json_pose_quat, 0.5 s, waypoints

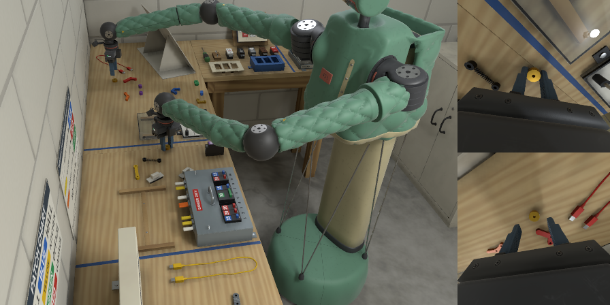R 623 -1030 66, 0 0 -100, -57 -82 0, 53. L 678 -384 14, 0 0 -100, -99 -11 0, 26. Base. Camera 1388 973 1137, -49 -63 -60, -82 58 5
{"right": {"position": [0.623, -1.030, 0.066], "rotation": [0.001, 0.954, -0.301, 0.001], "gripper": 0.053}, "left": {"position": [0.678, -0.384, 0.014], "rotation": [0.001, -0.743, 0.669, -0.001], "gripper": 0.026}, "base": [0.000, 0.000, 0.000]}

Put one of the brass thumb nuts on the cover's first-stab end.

{"left": {"position": [0.679, -0.382, 0.046], "rotation": [-0.004, -0.777, 0.630, -0.016], "gripper": 0.016}}
